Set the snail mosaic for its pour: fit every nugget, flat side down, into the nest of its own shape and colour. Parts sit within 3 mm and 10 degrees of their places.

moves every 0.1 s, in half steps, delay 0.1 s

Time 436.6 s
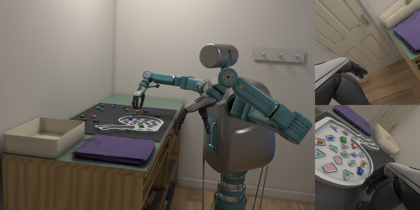C513 R478625784500600500440500420026t515526624i524567626m506567625e554580778 L532588528500600500599500514096t515512623i521394624m504394625e616577514

R529512570501488497500
R518510540501492497500
R508504516
R503502505
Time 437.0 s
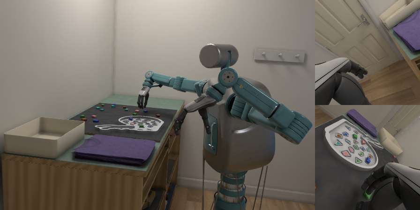C513 R484627800499600499447499415026t515526624i524568626m506567625e543582774 L532588528500600500599500514096t515512623i521394624m504394625e616577514

hold
hold
B500499501
B498494507
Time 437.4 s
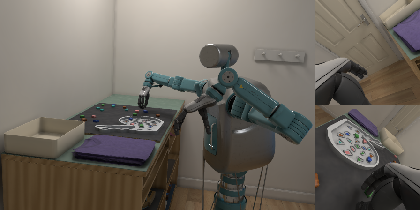C513 R485627800500600500448500415026t515526624i524568626m506567625e542581773 L532588528500600500599500514096t515512623i521394624m504394625e616577514

B494485518
B490475530
B488467540
B486459548
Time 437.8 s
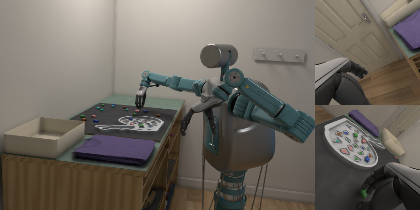C513 R478627800500600500452501412026t515526624i524568626m506567625e537581776 L540588530500600500598500519096t515512623i521394624m504394625e624577522

B483452556
B481447563
B481442569
B480439572
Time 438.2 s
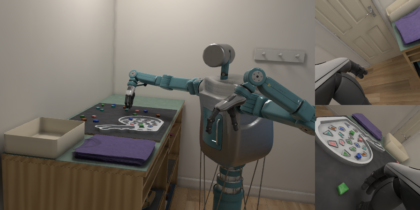C513 R458627798500600500468500405026t515526624i524568626m506567625e520581784 L565588542500600500594500535096t515512623i521394624m504394625e650577548

B480438573
B480438573
B480439572
B481442569
